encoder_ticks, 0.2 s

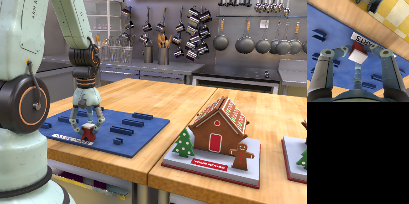R joints -9 5 140 -3 28 -77, 287 46 52, 0 -1 -100, 1 100 -1, 34, tips 0 -25 146, 22 12 147, -22 13 147. Torso joints 287. Base. Camera -362 -467 385, 88 37 -28, 40 -92 3
1944,2107,3640,2010,2364,1167,34,0,-25,146,22,12,147,-22,13,147,287,0,0,2048

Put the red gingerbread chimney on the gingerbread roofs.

1944,2107,3639,2010,2364,1167,19,0,-24,146,20,11,146,-21,12,146,287,0,0,2048
